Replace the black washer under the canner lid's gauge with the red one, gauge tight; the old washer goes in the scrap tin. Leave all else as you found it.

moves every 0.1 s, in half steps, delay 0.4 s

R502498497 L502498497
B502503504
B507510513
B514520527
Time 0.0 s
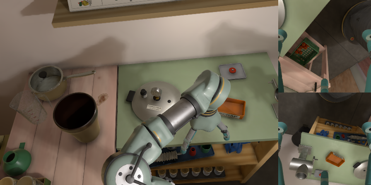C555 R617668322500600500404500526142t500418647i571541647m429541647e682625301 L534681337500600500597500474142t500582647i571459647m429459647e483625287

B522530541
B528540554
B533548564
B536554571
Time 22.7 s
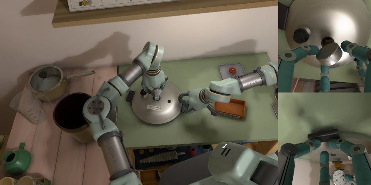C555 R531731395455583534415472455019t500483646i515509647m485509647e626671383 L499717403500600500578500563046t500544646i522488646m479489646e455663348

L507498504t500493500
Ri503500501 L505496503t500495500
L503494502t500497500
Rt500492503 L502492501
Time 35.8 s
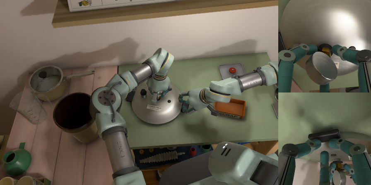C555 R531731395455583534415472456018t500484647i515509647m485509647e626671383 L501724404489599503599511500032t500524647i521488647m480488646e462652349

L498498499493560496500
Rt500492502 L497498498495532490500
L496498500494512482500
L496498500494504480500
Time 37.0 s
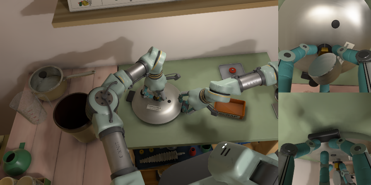C555 R531731395455583534415472455019t500483646i515509646m485509647e626671383 L500724404500600500556500417032t500524647i521488647m480488646e460652348

Lt500495500i495503500m504502500
Lt500495500m504502500
Lt500495500i495503500m504502500
Lt500501500i499500500m504502501
Lt500494497i492505496m506504497
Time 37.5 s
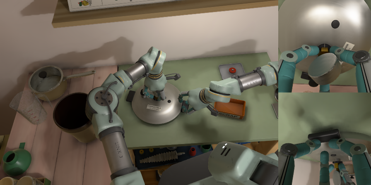C555 R531731395455583534415472455019t500483646i515509646m485509647e626671383 L500725404500600500556500417022t500518647i517490647m483490646e460652348

Rt500492504 Lt500481490i477513485m521512486
Ri502501501 Lt500471483i466520473m531518474
Lt500477487i472516479m526515481
hold
Rt500492503i501500501
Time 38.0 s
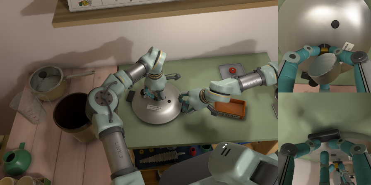C555 R531731395455583534415472455019t500483646i515509646m485509647e626671383 L500724404500600500556500417018t500517647i515491647m486492647e460652348

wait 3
L498496499498498499500
L498496499498484499500
L498496499498462499500t500477486i471518478m527516479
Rt500492502i501500500 L498496499500424500500t500474484i468519474m530518475
L498496499500388500500t500471481i465521470m533520471
L498496499500360500500t500470480i464521468m534521469
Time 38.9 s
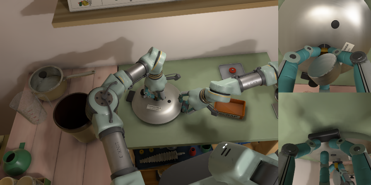C555 R531731395455583534415472455019t500483647i515509647m485509647e626671383 L500725404500600500557500418015t500515646i514492646m487492646e460652348

L498496499500346500500e498522503
L498496499500340500500
L498496499500338500500
L497496498500336500500
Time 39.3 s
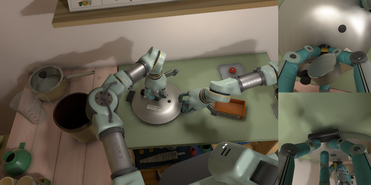C555 R531731395455583534415472455019t500483646i515509647m485509647e626671383 L501725404500600500583500444014t500515646i514492646m487492646e459653348

Ri502500500 L497496498500336500500
L497496498500336500500
Rt500492503 L497496498500338500500
L497496498500338500500
